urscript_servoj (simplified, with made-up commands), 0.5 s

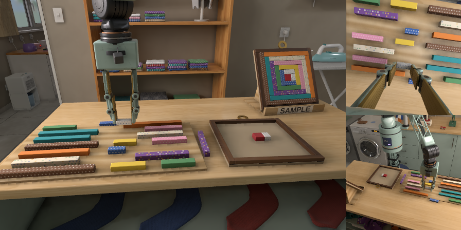R joints -41 64 59 0 56 40, 807 667 70, 1 0 -100, -1 100 0, 48. Torso joints 223. Base. Camera 105 560 371, 91 -7 -40, -8 -100 0
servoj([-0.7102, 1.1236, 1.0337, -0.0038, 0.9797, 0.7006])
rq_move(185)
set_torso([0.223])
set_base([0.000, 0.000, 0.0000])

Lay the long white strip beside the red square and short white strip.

servoj([-0.6140, 0.9764, 1.3609, 0.0007, 0.8079, 0.6096])
rq_move(196)
set_base([0.000, 0.000, -0.0001])
